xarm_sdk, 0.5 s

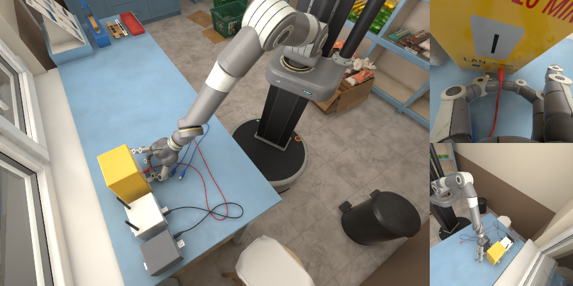R 717 -317 780, 56 -44 -71, -42 -88 21, 0, tips 0 -14 156, 30 102 174, 0 9 157, -30 106 171. Camera 896 117 1561, -46 -30 -84, -53 85 0
arm.set_servo_cartesian([716.9, -316.9, 780.2, 163.4, -42.4, -14.3])
arm.set_gripper_position(0)
arm.move_thumb(0.0, -13.9, 156.3)
arm.move_index(30.3, 102.0, 174.0)
arm.move_middle(0.0, 9.2, 157.3)
arm.move_ring(-30.3, 106.2, 171.5)

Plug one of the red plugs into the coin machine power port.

arm.set_servo_cartesian([718.6, -316.8, 782.3, 163.3, -42.8, -13.9])
arm.move_thumb(0.0, -2.6, 150.6)
arm.move_index(30.3, 107.8, 169.6)
arm.move_middle(0.0, -9.5, 146.9)
arm.move_ring(-30.3, 108.2, 170.5)
